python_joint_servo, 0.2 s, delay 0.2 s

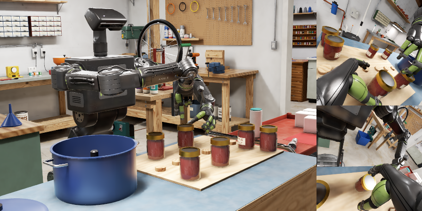R joints 90 4 -82 66 122 -88 -76, 426 84 1049, 1 -1 -100, -76 65 -1, 85, tips 15 -4 125, 24 96 126, 6 97 125, -10 41 66, -21 39 60. L joints 49 80 -77 112 165 -20 -26, 417 201 972, -10 -90 -43, -99 11 0, 96, tips 15 11 123, 24 -104 125, 7 -105 125, -10 -40 66, -21 -39 59. Torso joints 450. Base. Camera 1516 -1179 1383, -68 71 -17, 72 69 -3
right.servo_j([1.573, 0.070, -1.438, 1.160, 2.138, -1.537, -1.319])
right.gripper.move(0.085)
right.move_thumb(0.015, -0.004, 0.125)
right.move_index(0.024, 0.096, 0.126)
right.move_middle(0.006, 0.097, 0.125)
right.move_ring(-0.010, 0.041, 0.066)
right.move_little(-0.021, 0.039, 0.060)
left.servo_j([0.850, 1.396, -1.336, 1.954, 2.873, -0.354, -0.454])
left.gripper.move(0.096)
left.move_thumb(0.015, 0.011, 0.123)
left.move_index(0.024, -0.104, 0.125)
left.move_middle(0.007, -0.105, 0.125)
left.move_ring(-0.010, -0.040, 0.066)
left.move_little(-0.021, -0.039, 0.059)
torso.move(0.450)
base.move(0.000, 0.000, 0.000)

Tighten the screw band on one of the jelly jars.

right.servo_j([1.583, 0.069, -1.433, 1.155, 2.144, -1.546, -1.315])
left.servo_j([0.815, 1.371, -1.310, 1.981, 2.796, -0.305, -0.391])
torso.move(0.443)
